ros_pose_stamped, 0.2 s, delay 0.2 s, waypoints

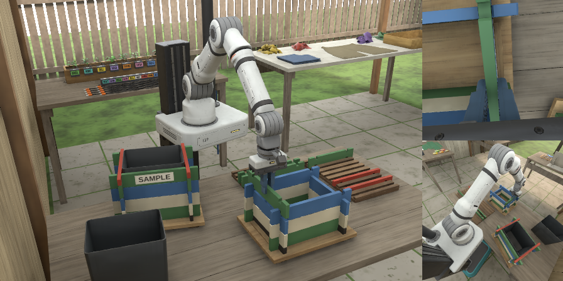R 648 -113 201, 0 0 -100, -18 -98 0, 11. Base. Camera 1488 -856 880, -77 49 -41, 55 83 -3
pose: {position: {x: 0.6482, y: -0.1130, z: 0.2006}, orientation: {x: -0.996, y: 0.092, z: 0.001, w: 0.001}}
gripper: {position: 0.0114}
base: {forward: 0.0000, left: 0.0000, turn_left: 0.000}

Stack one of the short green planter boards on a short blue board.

pose: {position: {x: 0.6486, y: -0.1130, z: 0.1911}, orientation: {x: -0.996, y: 0.089, z: 0.000, w: 0.001}}
gripper: {position: 0.0005}
base: {forward: -0.0002, left: 0.0000, turn_left: 0.000}
